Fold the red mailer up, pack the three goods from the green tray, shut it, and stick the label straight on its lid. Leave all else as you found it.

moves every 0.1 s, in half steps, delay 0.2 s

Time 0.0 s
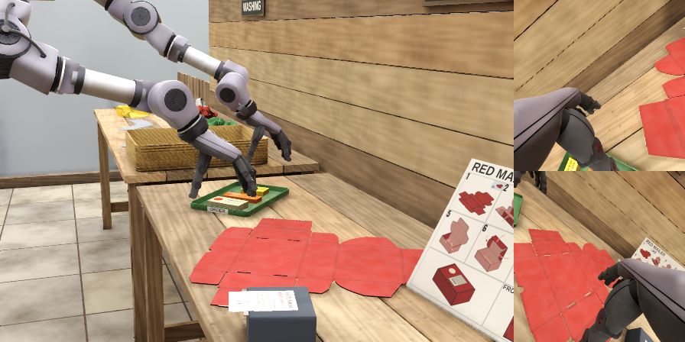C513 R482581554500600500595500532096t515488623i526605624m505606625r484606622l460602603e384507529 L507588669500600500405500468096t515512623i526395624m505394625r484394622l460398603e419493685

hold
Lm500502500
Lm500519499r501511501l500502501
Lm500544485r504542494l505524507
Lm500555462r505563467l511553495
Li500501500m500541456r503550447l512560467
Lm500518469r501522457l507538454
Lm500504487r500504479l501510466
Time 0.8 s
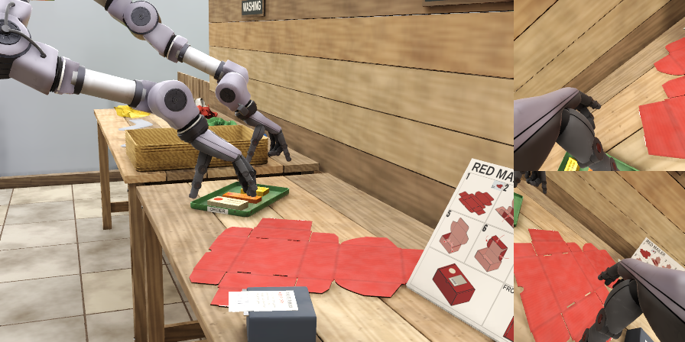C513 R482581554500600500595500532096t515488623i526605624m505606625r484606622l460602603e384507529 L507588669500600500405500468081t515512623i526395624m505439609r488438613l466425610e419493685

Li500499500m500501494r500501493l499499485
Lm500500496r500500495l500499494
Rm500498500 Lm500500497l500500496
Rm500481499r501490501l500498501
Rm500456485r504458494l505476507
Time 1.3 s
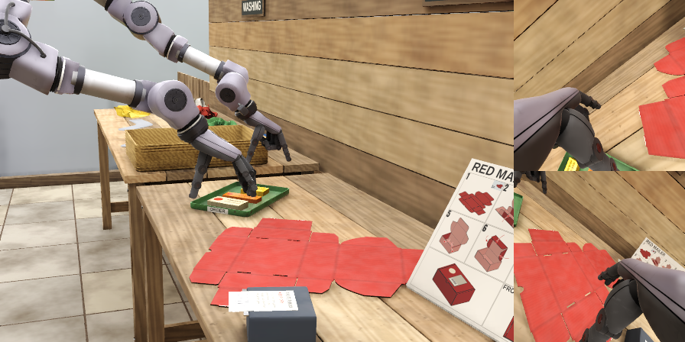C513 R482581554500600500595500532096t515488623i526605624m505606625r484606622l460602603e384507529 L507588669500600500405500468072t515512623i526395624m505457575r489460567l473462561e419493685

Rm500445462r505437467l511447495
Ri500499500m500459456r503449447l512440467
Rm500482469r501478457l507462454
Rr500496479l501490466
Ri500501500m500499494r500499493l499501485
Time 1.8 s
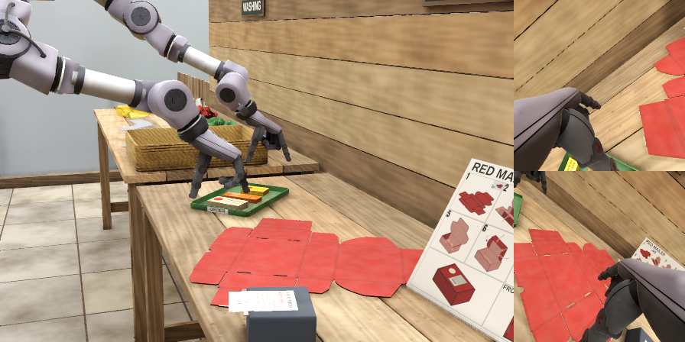C513 R482581554500600500595500532072t515488623i526604625m505545585r489540580l473540586e384507529 L507588669500600500405500468072t515512623i526395625m505457575r489460566l473462560e419493685

Rm500500495r500500495l500501494
Rl500500496 L501500502
L504502507499498496500
L510504517497496489500
L517506528497494481500e489516511
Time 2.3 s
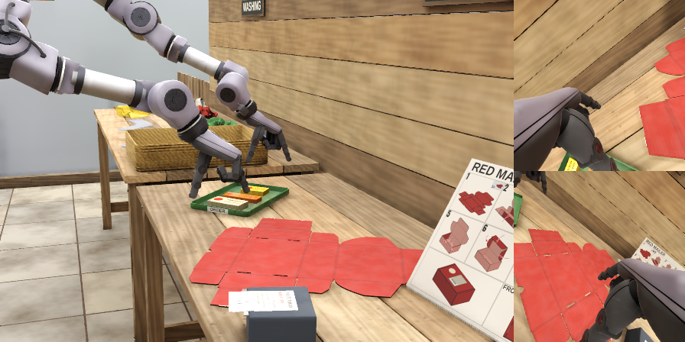C513 R482581554500600500595500532072t515488623i526605624m505543574r489540566l473538560e384507529 L508588670501600500405500468072t515512623i526395625m505457575r489460566l473462560e419493685

L522506539495492472500e482524514
L523506546493492467500
L520504555490494460500
L515498558489498456500
L507492556488504453500
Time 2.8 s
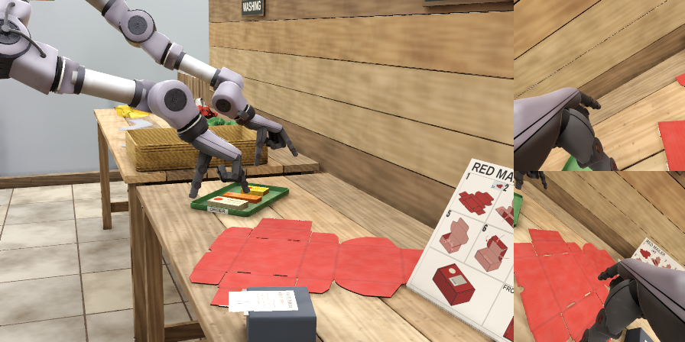C513 R482581554500600500595500532072t515488623i526605625m505543574r489540566l473538560e384507529 L514589679524597496410521462072t515512623i526395625m505457575r489460566l473462560e415499688

L501478550489512451500
L496462536493522450500e443548520
L491444518499534452500e444542514
L486428496504548455500e452534510
L479418480514558458500
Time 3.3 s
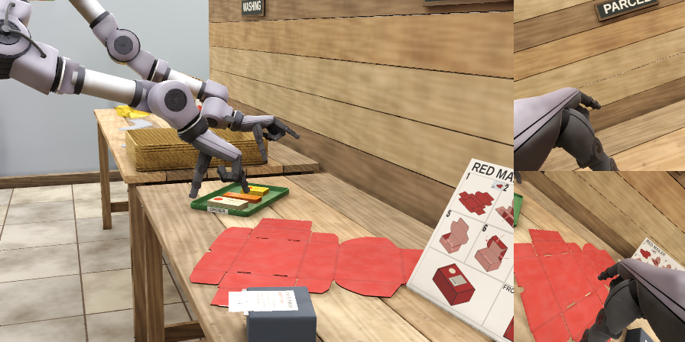C513 R482581554500600500595500532072t515488623i526605625m505543574r489540566l473538560e384507529 L516582691561577482422554469072t515512623i526395625m505457575r489460566l473462560e402512695

L463424469522562465500
L449434465528564474500
L434454469531566484500
L420472480535564493500
L412488495536558504500
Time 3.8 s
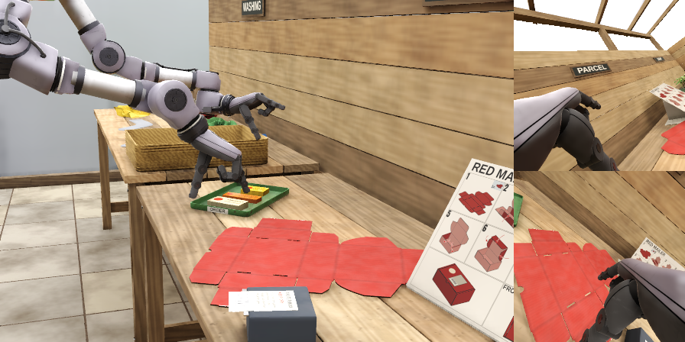C513 R482581554500600500595500532072t515488623i526605625m505543574r489540566l473538560e384507529 L507562684565563457440577521072t515512623i526395625m505457575r489460566l473462560e390519696

L409502508536550512500
L407508520537544516500
L413510528536536520500
L418508535535530524500
L425506540529522524500
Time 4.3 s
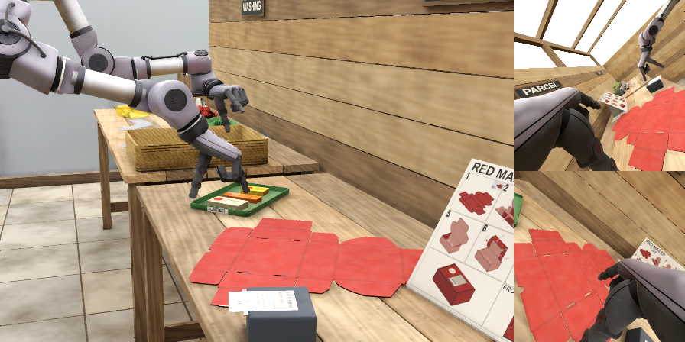C513 R482581554500600500595500532072t515488623i526605625m505543574r489540566l473538560e384507529 L481562685537582457456557570072t515512623i526395625m505457575r489460566l473462560e382524697

L436504538525518521500
L445502533522512518500
L460498524517508515500
L475498516512506509500
L489500509
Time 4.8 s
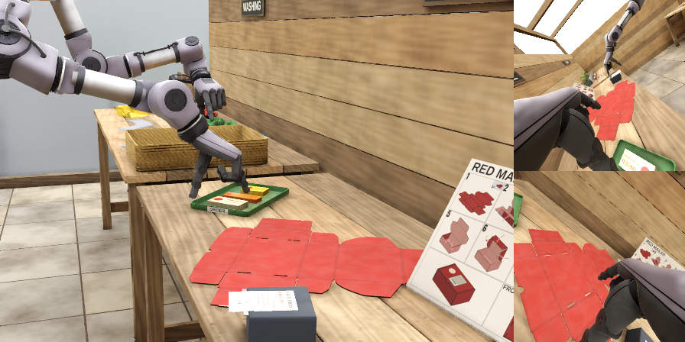C513 R482581554500600500595500532072t515488623i526605625m505543574r489540566l473538560e384507529 L462564695513596474460529587072t515512623i526395625m505457575r489460566l473462560e376526698

hold
L500500500
hold
hold
R502508517498490506500
R504518538497478512500
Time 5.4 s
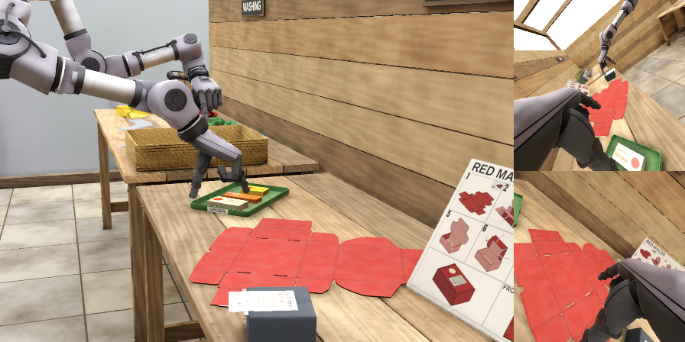C513 R482581554500600500595500532072t515488623i526605625m505543574r489540566l473538560e384507529 L460564697510597478461524589072t515512623i526395625m505457575r489460566l473462560e376526698

R510522571498464516500
R509520594500452516500
R510510608505444514500
R509498610508442510500
R509486610513442506500
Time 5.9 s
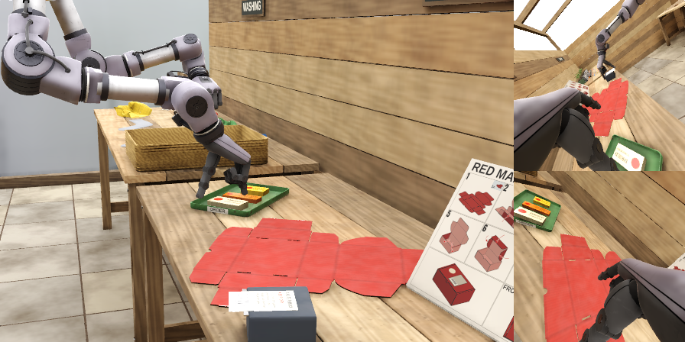C513 R483586570489599497580511559072t515488623i526605625m505543574r489540566l473538560e391516541 L460564697510597478462524589072t515512623i526395625m505457575r489460566l473462560e376526698

R510478608516442502500
R508470606517442498500
R509462604520444495500
R508458600521446491500
R507452597524444490500
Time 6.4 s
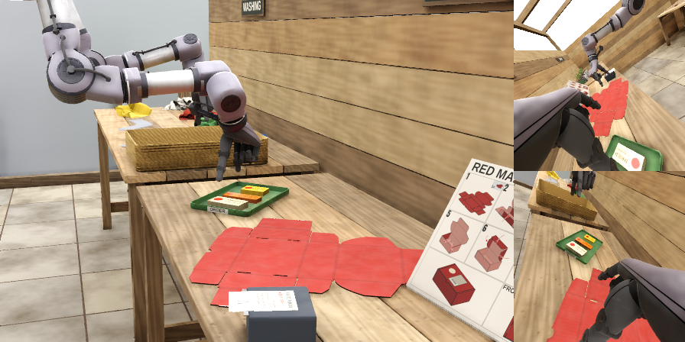C513 R485580600487599503537502593072t515488623i526605625m505543574r489540566l473538560e405523561 L460564697510597478462524589072t515512623i526395625m505457575r489460566l473462560e376526698

R506448593524444488500
R504448584525448486500
R503456565520460487500
R501472542513474491500
R500486521507486496500
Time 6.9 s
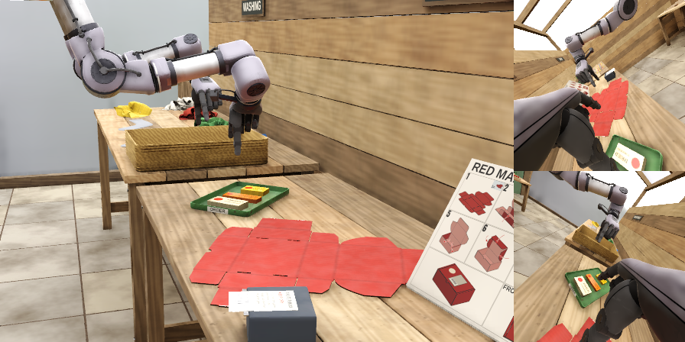C513 R487567626494598520486480597072t515488623i526605625m505543574r489540566l473538560e417523578 L460564697510597478462524589072t515512623i526395625m505457575r489460566l473462560e376526698

R500496506
hold
hold
B501500499
B506498493
B515494480
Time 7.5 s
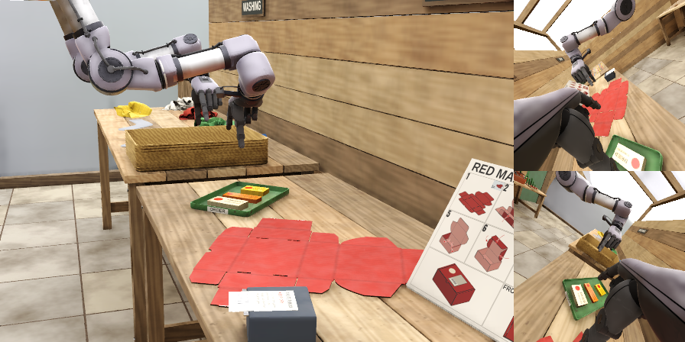C513 R487564630494597524477476594072t515488623i526605625m505543574r489540566l473538560e420522582 L460564697510597478462524589072t515512623i526395625m505457575r489460566l473462560e376526698

B527490466
B538486452
B546482442
B550479435
B554477429
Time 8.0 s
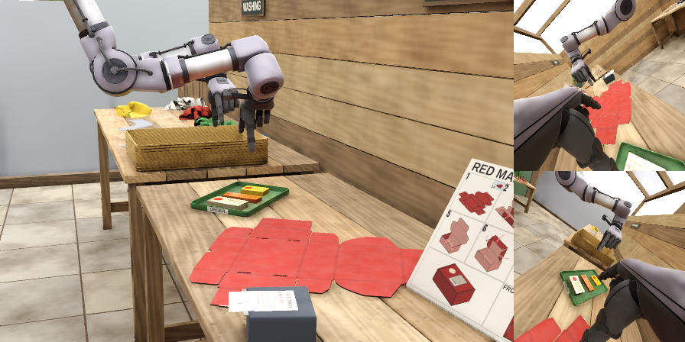C513 R497564618497597524486476596072t515488623i526605625m505543574r489540566l473538560e426522575 L476564687508597477470524592072t515512623i526395625m505457575r489460566l473462560e393526696

B556477427
B556478428
B553478431
B548480438
B540484448
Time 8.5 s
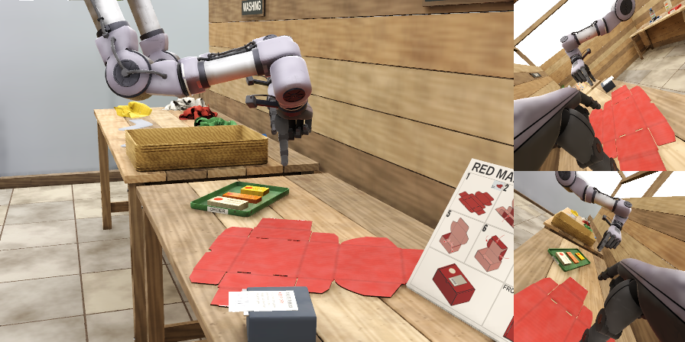C513 R518564577503597524512476596072t515488623i526605625m505543574r489540566l473538560e438522555 L516564650501597476495524597072t515512623i526395625m505457575r489460566l473462560e438526680

B531488460
B520493474
B509497488
hold
hold
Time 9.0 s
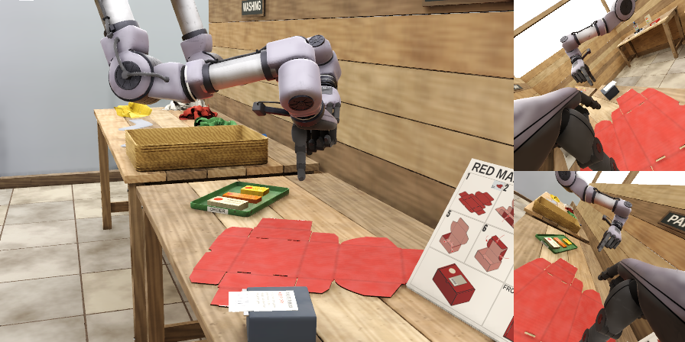C513 R527564547507597523529476593072t515488623i526605625m505543574r489540566l473538560e444522540 L537564618497597476513524596072t515512623i526395625m505457575r489460566l473462560e466526663

hold
hold
hold
L500500500
hold
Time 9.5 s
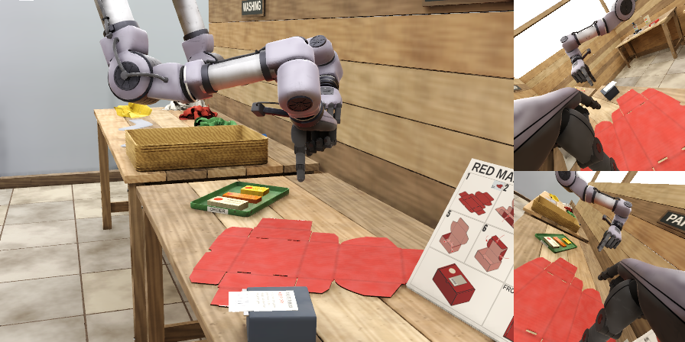C513 R526564547507597523529476593072t515488623i526605625m505543574r489540566l473538560e444522540 L537564618497597476513524596072t515512623i526395625m505457575r489460566l473462560e466526662

hold
R500502500 L500502500
R500510500e500510500 L500510500e500510500
R500520500e500522500 L500520500e500522500
R500532500e500534500 L500532500e500534500
R500542500e500540500 L500542500e500540500
R500552500e499544502 L500552500e500544500
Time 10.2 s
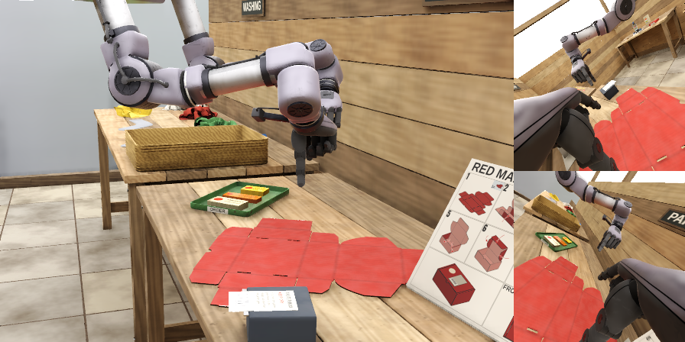C513 R526567547507597523529476593072t515488623i526605625m505543574r489540566l473538560e444524540 L537567618497597476513524596072t515512623i526395625m505457575r489460566l473462560e466528662

R500552500e499542502 L500552500e500542500
R500546500e500542500 L500546500e500542500
R500540500e500542500 L500542500e500542500
R500542500e500542500 L500542500e500542500
R500538500e500540500 L500538500e500540500
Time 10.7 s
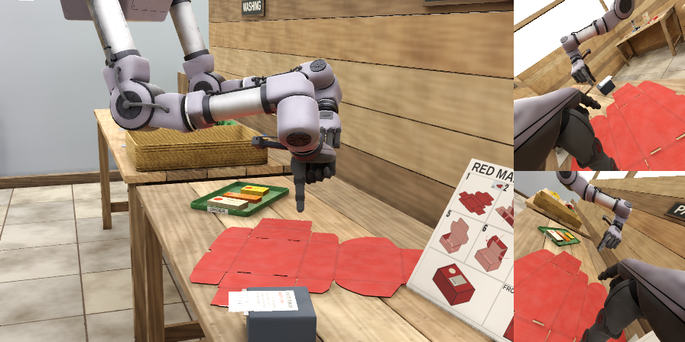C513 R526581547507597523529476593072t515488623i526605625m505543574r489540566l473538560e444536540 L538581618497597476513525596072t515512623i526395625m505457575r489460566l473462560e466539662

R500540500e500540500 L500540500e500542500
R500540500e500540500 L500540500e500540500
R500542500e500540500 L500540500e500540500
R500538500e500540500 L500538500e500540500
R500538500e500540500 L500540500e500540500
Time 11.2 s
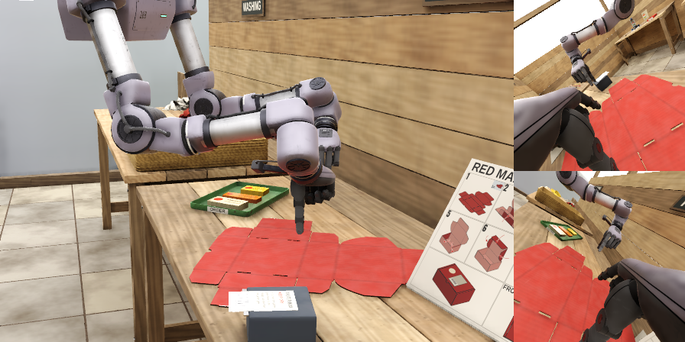C513 R526592547507597523529476593072t515488623i526605625m505543574r489540566l473538560e444547540 L537592618497597476513524596072t515512623i526395625m505457575r489460566l473462560e466551662

R500538500e500542500 L500538500e500542500
R500540500e500542500 L500538500e500542500
R500542500e500544500 L500542500e500544500
R500536500e499542498 L500536500e500542500
R500524500e499536498 L500524500e500536500
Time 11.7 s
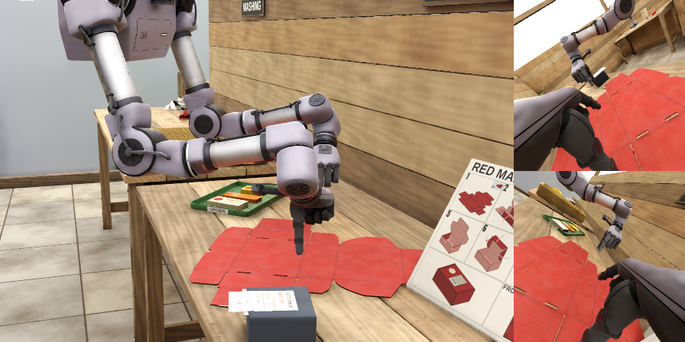C513 R526603547507597523529476593072t515488623i526605625m505543574r489540566l473538560e444558540 L538603618497597476513524596072t515512623i526395625m505457575r489460566l473462560e466562662

R500512500e499520498 L500512500
hold
hold
hold
hold
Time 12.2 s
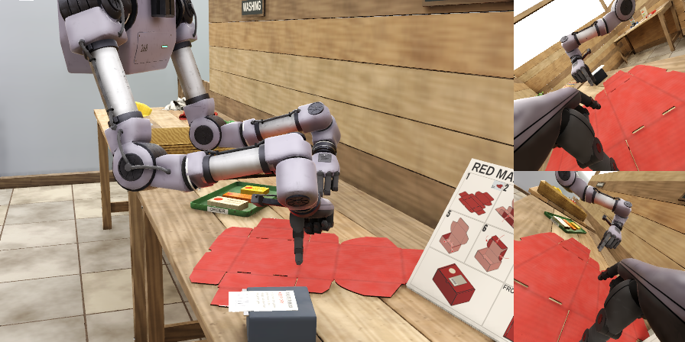C513 R526607547507597523529476593072t515488623i526605625m505543574r489540566l473538560e444565540 L538607618497597476513525596072t515512623i526395625m505457575r489460566l473462560e466569662

R500522500 L500522500
R498546499 L498546499
R496562501 L498562499
R498566501500502500500 L498566499
R499554502 L500554500
R500536500 L500536500
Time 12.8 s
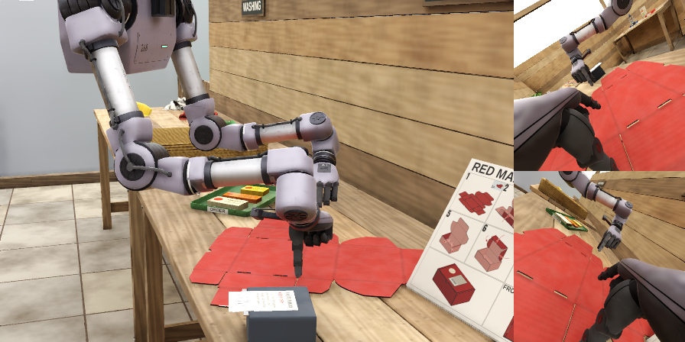C513 R526613547507597523529476592072t515488623i526605625m505543574r489540566l473538560e445565541 L537613618497597476513525596072t515512623i526395625m505457575r489460566l473462560e466569662

R498522499 L501520498
R498516499 L501514498
hold
L498510501
Lt497499500
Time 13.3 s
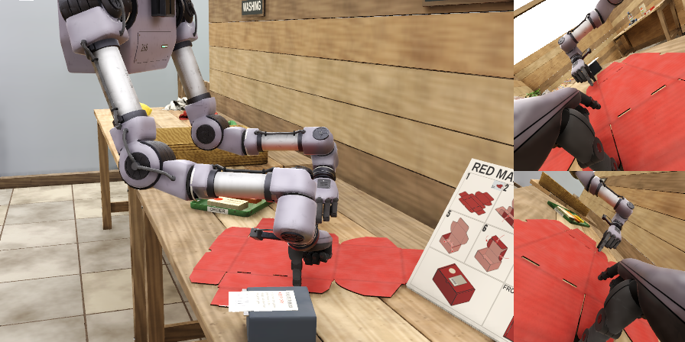C513 R526624547508597523530476592072t516488623i526605625m505543574r489540566l473538560e446565542 L537624617497597476513524596073t516513623i526395625m505457575r489460566l473462560e467568662

Rt498500500 L496510501498502501500
hold
Lt496498500
Rt497499500
R495508503 L494508500
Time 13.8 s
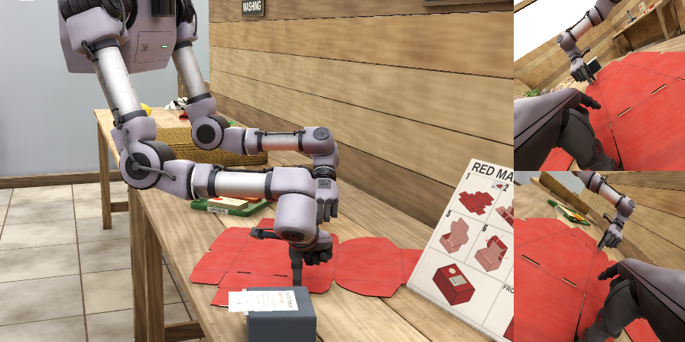C513 R526624547507597521530477593071t516488623i526605625m505543574r489540566l473538560e446565542 L538624617497597478513522597073t517513623i526395625m505457575r489460566l473462560e468568661

R492506506 L492506498t495498500
R487502509 L488504499
R483500516 L485502502t497497501
R478500521 L483502510
R474500526t502501501 L483502518t501497501
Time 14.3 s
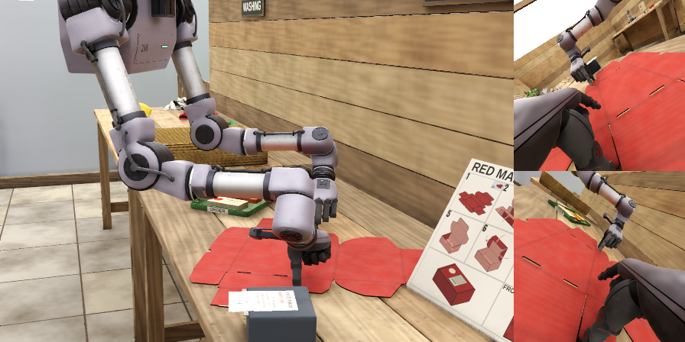C513 R525624548507597522530477593072t513487622i526605625m505543574r489540566l473538560e445566543 L537624618497597478513522597073t513513622i526395625m505457575r489460566l473462560e467569661

R472502527 L482502522t503498500
R472502526t502502501 L483502524t504499500
R478500521t503503501 L485502519t504500500
R483498516t503504501 L489500516t504500500
R493488504 L499490512t504499500
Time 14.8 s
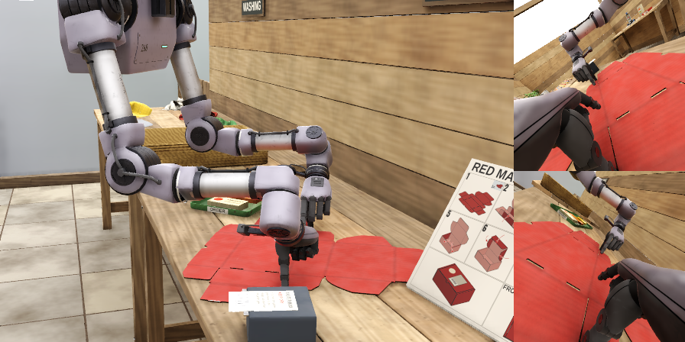C513 R519624554508597522530476592074t513486622i526605625m505543574r489540566l473538560e437569547 L533624622497597477514524596070t512510623i526395625m505457575r489460566l473462560e463570665

R504476493 L508478510t503497501
R509472488t500501500 L511472505t500500501
R507474489t499499500 L509474505t499503500
R502486494 L503486503
L501496502
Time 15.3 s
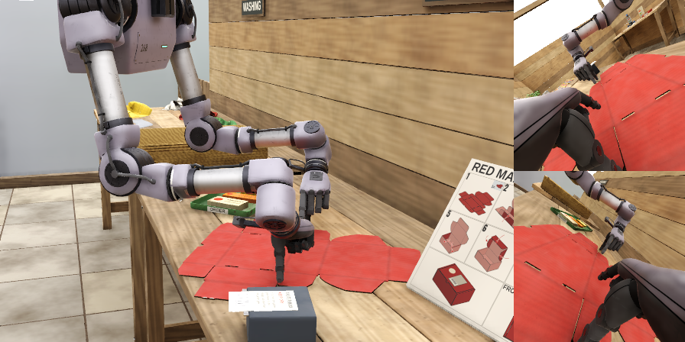C513 R518620554508597523530476592070t516489623i526605625m505543574r489540566l473538560e435569547 L533620625497597476514524596069t517509623i526395625m505457575r489460566l473462560e462570669

Rt500499500
hold
Rt500505501i500498500 Lt500493502i500502501
Rt500508501i500495501 Lt499490501i499505501
R501502498t500511501i499492501 L501502502t499488501i499508501
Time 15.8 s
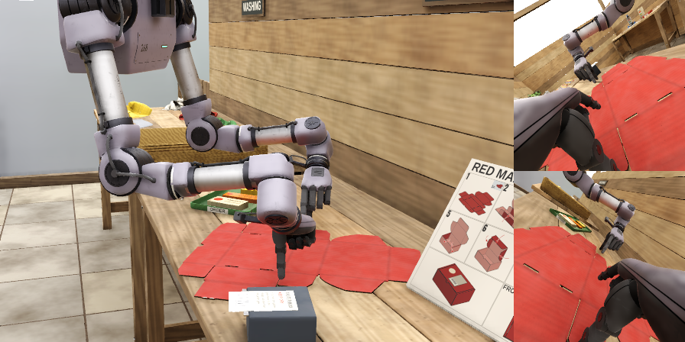C513 R518618554507597523530476592071t515488623i526605625m505543574r489540566l473538560e435569546 L534618625497597476513524596072t516512623i526395625m505457575r489460566l473462560e463570669

R502502494498498501500t500510500i499491500 L503502503502502499500t500489498i499509500
R502502492t500510496i499490500 L505502505t500489493i499510500
R502502492498498499500t500511491i499490496 L505502504502502499500t500489489i499510496
R500504494498498499500t500511486i499490491 L505504505504502501500t500490486i499510491
R500504494498496501500t500510487i499490487 L505504505504502501500t500490490i499510487
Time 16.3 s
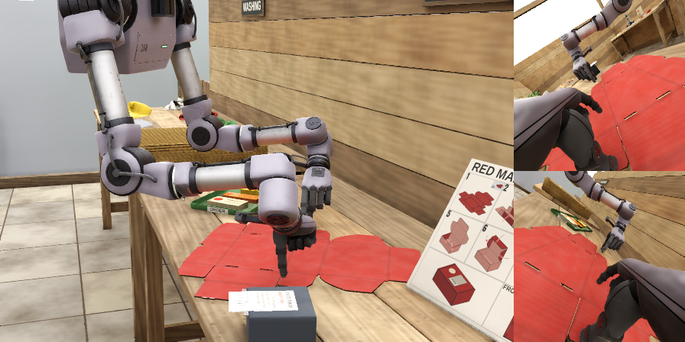C513 R518618553507597522529477593050t515503624i525593625m505543574r489540566l473538560e436569545 L534618626497597477514523596048t515495622i525407626m505457575r489460566l473462560e464570669

R502504492t500510492i500491488 L505504505502502499500t500490495i499509488
R502504492496498501500t500510497i499491493 L505502505502502499500t500491499i499509493
R500504492496498501500i499490497 L503502505i499510497
R502502494i500494499 L505502505502502501500t500497499i500502499
R502502492498498501500i500495500 L505504505502502499500t501489496i499508496m500500497r500500498l500500498
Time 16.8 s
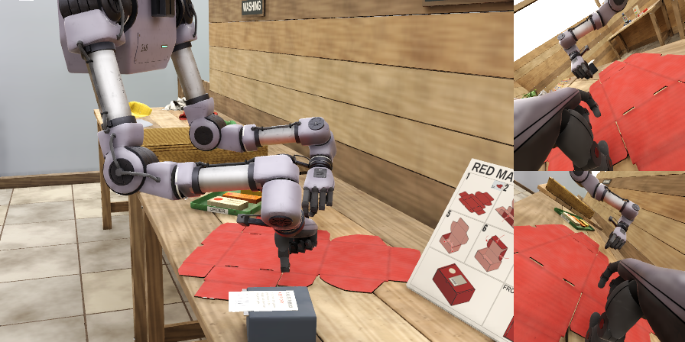C513 R519619550506598520527479594024t516520608i524576610m505543574r489540566l473538560e438568545 L536619627497598480516521596023t515479609i524424610m505457575r489460566l473462560e466570669

R502502492 L505504505502502499500t500501500i500502500m500500499r500499500l500501500
R502504494498498499500 L504504507502502499500t500502500i500501500r500500501l500500501
R500504494498496499500t500501499i500496498r500500499l500500499 L505502505504502499500t500496499i499508498m500500499r500500499l500500499
R500504492496496501500t500498500i500500499r500501500l500499500 L505502505t500502501i500501501m500500501r500501500l500499500
R503502490t500499500i500499500l500500501 L503504503502502501500t500498500i500503500
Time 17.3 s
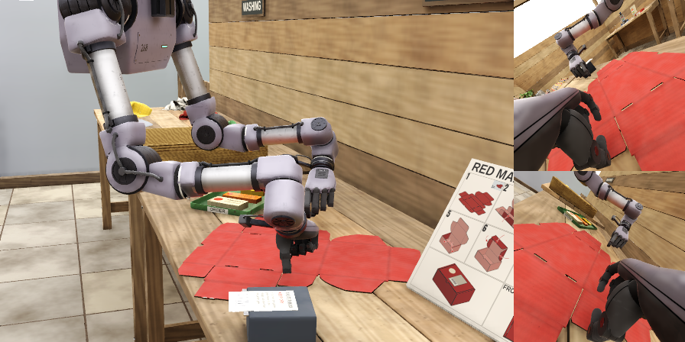C513 R519620549505598518526481595016t516524608i523568610m505543574r489540566l473538560e439568544 L537620629497598482518519597015t516474608i523432609m505457573r489460566l473463559e467569669

R502502494498498501500t500500501i500502501l500500501 L505504505502502501500t500504501i501496502r500500501l500500501
R502504494498498501500 L505502505502502501500
R502504492498498501500t500501500r500499500 L505502505502502499500
R500502492498498501500 L505502505502502499500
R500502492 L503504505502502499500
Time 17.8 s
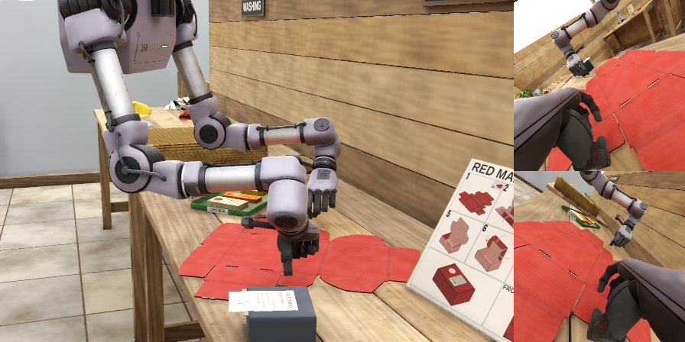C513 R519621547504599516523484596016t516524609i523567609m505543574r489541566l473537560e441567544 L538621631497599484520516597013t516473608i523434609m505457574r489460566l473462559e469568669

R502502494498498499500 L503504505502502501500
R501502496 L501502502502502501500
hold
L500500500
hold
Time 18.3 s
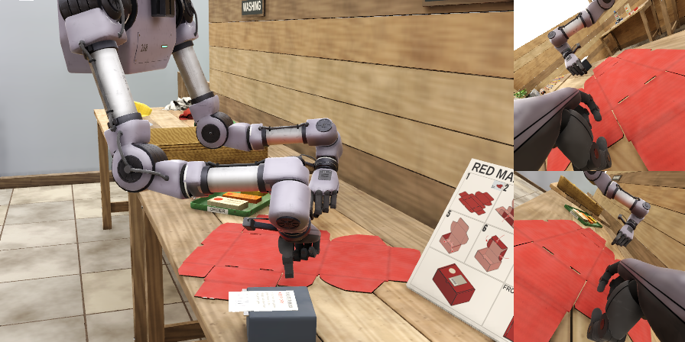C513 R519621545503599514522486597016t516525608i523568609m505543574r489540566l473537560e443567543 L539622632497599486522514597015t516475608i523433609m505457574r489460566l473462559e470568669

hold
R500518500 L500518500
R500536500 L500536500
R499538502 L500538500
R499532502 L500532500
R500524500 L500522500
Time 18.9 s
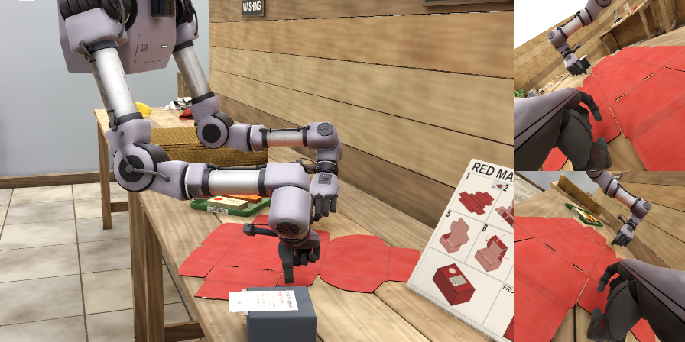C513 R519624545503599514522486597016t516525608i523568609m505543574r489540566l473537560e444566543 L539624632497599486522514597015t516475608i523433609m505457574r489460566l473462559e471568669

R500516500 L500516500
R500508500
hold
R498506501t498499502 Lt498501502
Lt498502502
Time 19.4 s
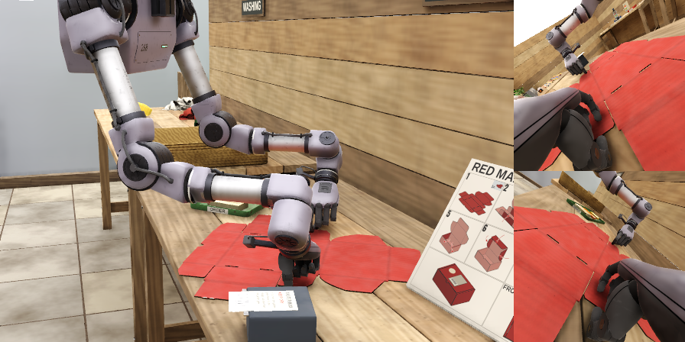C513 R520630544503599513522486597015t517526607i523568609m505543574r489540566l473537560e445566544 L539630632497599487522513597015t517474607i523433609m505457574r489460566l473462559e472567668

Rt498498503 L497506497
R500506508t497498503 L496506493
R502506515 L495506486t497502503
R503506519t497498503 L494506484
R501506519 L492506483
R498502516 L493502488
R499496512 L492496490
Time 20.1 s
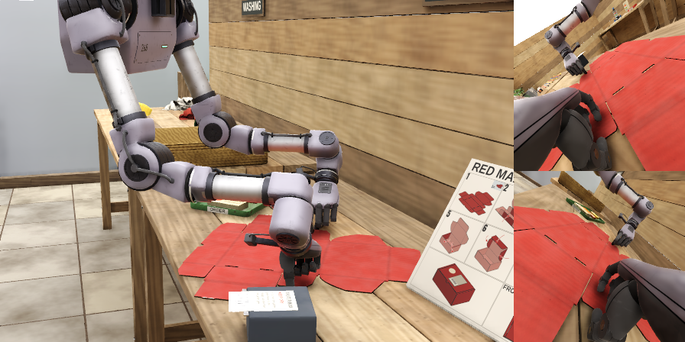C513 R520630546503599513522487597016t515524608i523568609m505543574r489540566l473537560e445566545 L539630630497599487522513597017t516476608i523433609m505457574r489460566l473462559e472567666

R498480514t499503500 L492478490t499498500
R502460517t500505499 L494460486t499496499
R506450524506500500500t501507498 L496450476493500502500t500494498
R508450531511500497500t501509497 L494450467489500503500t501492497
R509462544518498497500t502511496 L489462456484500504500t501490496
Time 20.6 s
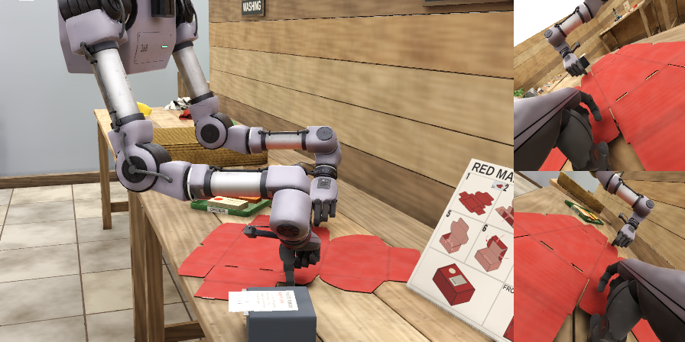C513 R520625548503599513522487597022t513518612i523568609m505543574r489540566l473537560e444567547 L538625629497599487522513597021t514481612i523433609m505457574r489460566l473462559e470568666

R510476555519498497500t501513495 L486476446480500505500t501489496
R511494565522500496500t501514496 L482496439478502506500t501488497
R510512569524500496500t500513498 L478514436478502506500t500489500
R506526568526500497500 L475526439477500508500t498496503
R509512556524500494500t500502500 L484512446476500506500t499499501
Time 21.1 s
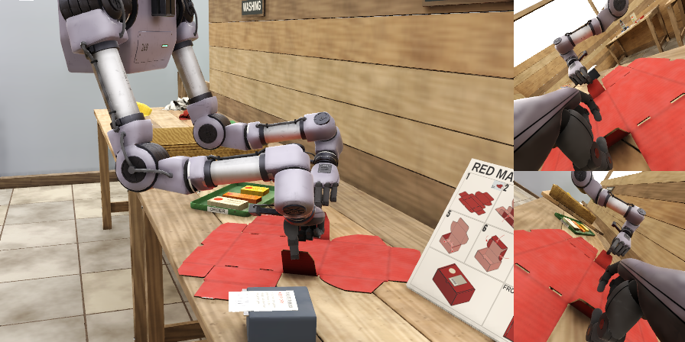C513 R523614556506597522521477595018t516523605i523568609m505543574r489540566l473537560e443567549 L537614620496597477521524595017t517476605i523432609m505457574r489460566l473462559e468568663

R511520542525500492500t500499501 L492520454474500505500
R508534531526500495500t499497502 L494534467474500505500t500502501
R504542522522500496500t499495503 L495542480480500505500t500503501
R504538516513500497500t499494503 L497538487487500503500t500504502
R502526509507500498500t500494503 L498526491t500505502
